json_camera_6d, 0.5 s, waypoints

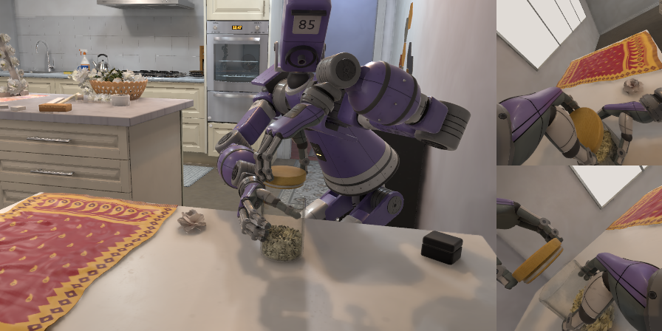R 66 113 886, 70 42 -58, -69 17 -70, 82, tips 15 -1 125, 21 95 125, 4 96 125, -12 95 121. L 70 11 856, -2 97 25, 90 -8 42, 82, tips 16 2 125, 21 -95 125, 3 -96 125, -13 -91 121. Camera 405, 2 -97 -25
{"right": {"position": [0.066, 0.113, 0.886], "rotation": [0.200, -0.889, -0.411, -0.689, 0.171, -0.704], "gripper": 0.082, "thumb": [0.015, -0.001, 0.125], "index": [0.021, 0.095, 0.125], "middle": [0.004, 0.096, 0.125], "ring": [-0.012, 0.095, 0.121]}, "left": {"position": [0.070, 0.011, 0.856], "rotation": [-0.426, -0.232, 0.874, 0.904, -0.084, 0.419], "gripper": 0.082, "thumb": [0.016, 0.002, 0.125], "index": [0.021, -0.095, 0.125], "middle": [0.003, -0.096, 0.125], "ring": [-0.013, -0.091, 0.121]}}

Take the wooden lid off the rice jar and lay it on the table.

{"right": {"position": [0.065, 0.113, 0.886], "rotation": [0.198, -0.889, -0.412, -0.690, 0.173, -0.703], "gripper": 0.068, "thumb": [0.015, 0.006, 0.126], "index": [0.021, 0.091, 0.126], "middle": [0.004, 0.094, 0.125], "ring": [-0.012, 0.094, 0.121]}, "left": {"position": [0.063, 0.010, 0.856], "rotation": [-0.410, -0.233, 0.882, 0.912, -0.083, 0.402], "gripper": 0.068, "thumb": [0.016, -0.032, 0.123], "index": [0.020, -0.075, 0.126], "middle": [0.004, -0.085, 0.125], "ring": [-0.012, -0.087, 0.121]}}
